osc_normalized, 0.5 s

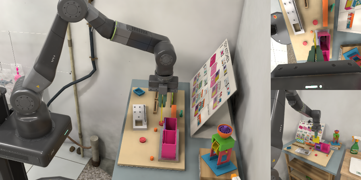R 560 131 186, 0 0 -100, 98 20 0, 3. Base. Camera 803 -1018 1090, -24 78 -58, 95 30 0

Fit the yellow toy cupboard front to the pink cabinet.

[0.200, -0.516, -0.038, 0.000, 0.000, 0.000, 1.00, 0.000, 0.000, 0.000]
